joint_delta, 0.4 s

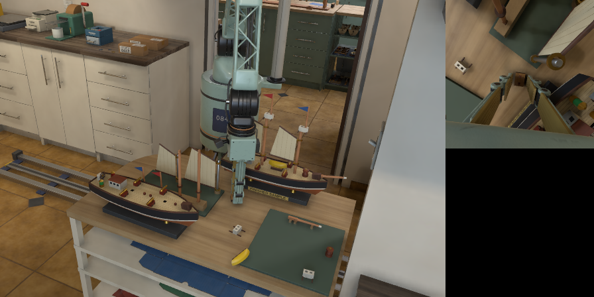R joints -11 46 119 1 16 86, 684 124 829, 0 0 -100, -97 -24 0, 42. Torso joints 157. Base. Camera 1814 217 1635, -87 -12 -49, -16 99 4

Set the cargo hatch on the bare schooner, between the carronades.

R500500501500499500460
